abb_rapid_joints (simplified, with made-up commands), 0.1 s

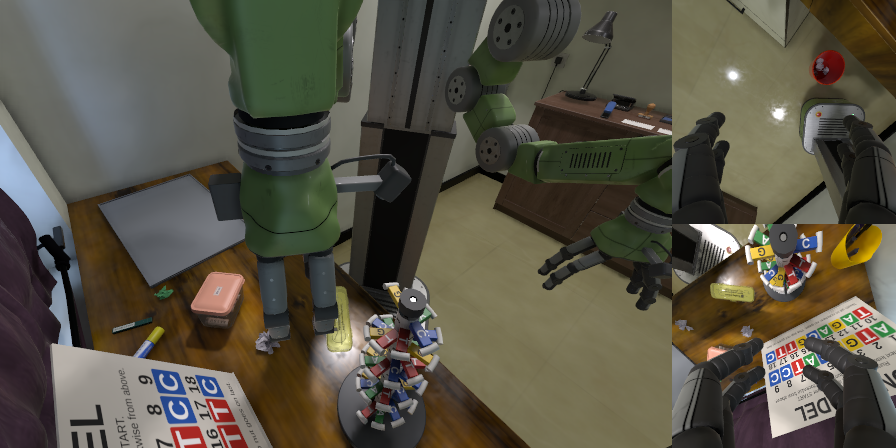R joints -14 60 37 18 114 155 100, 664 -54 336, -1 0 -100, 89 45 0, 45, tips 19 -30 147, 18 31 147, -18 30 147, -18 -31 147. L joints 35 -36 84 70 106 164 161, 358 390 156, 0 0 -100, 0 -100 0, 126, tips 18 74 147, 18 -74 147, -18 -74 147, -18 74 147. Torso joints 692. Base. Camera 840 27 579, -76 -19 -63, -27 96 3
T_ROB_R: MoveAbsJ [-13.7,60.1,36.9,18.5,113.8,155.4,100.5], v10, fine, tool0;
T_ROB_R: g_MoveTo 44.9;
T_ROB_R: Set_thumb [18.7,-30.2,146.8];
T_ROB_R: Set_index [18.4,30.7,146.8];
T_ROB_R: Set_middle [-18.4,30.0,147.1];
T_ROB_R: Set_ring [-18.4,-31.0,146.5];
T_ROB_L: MoveAbsJ [34.8,-36.1,84.1,70.1,105.7,164.1,160.8], v10, fine, tool0;
T_ROB_L: g_MoveTo 126.1;
T_ROB_L: Set_thumb [18.4,74.0,146.6];
T_ROB_L: Set_index [18.4,-74.1,146.5];
T_ROB_L: Set_middle [-18.4,-74.1,146.5];
T_ROB_L: Set_ring [-18.4,74.1,146.5];
Set_torso [692.0];
Set_base [0.0,0.0,0.0];

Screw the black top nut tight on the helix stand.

T_ROB_R: MoveAbsJ [-11.2,61.2,34.1,19.1,116.2,152.1,95.7], v200, fine, tool0;
T_ROB_R: g_MoveTo 45.1;
T_ROB_R: Set_thumb [18.8,-30.2,146.8];
T_ROB_R: Set_index [18.4,30.8,146.8];
T_ROB_R: Set_middle [-18.4,30.1,147.0];
T_ROB_R: Set_ring [-18.4,-31.3,146.5];
Set_base [-0.2,0.0,0.0];
